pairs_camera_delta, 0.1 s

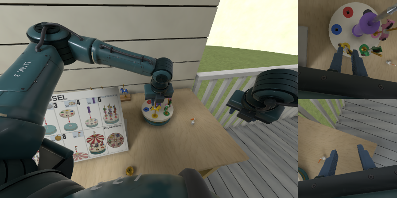R 351 61 392, 39 42 82, 68 47 -56, 46. L 34 17 498, -4 50 86, 99 -8 9, 21. Base. Head 20 40. Camera 501, 0 -77 -64

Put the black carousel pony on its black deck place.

L: position x=+0 y=-8 z=-13 | base forward=+0 left=+0 turn_left=+0.0
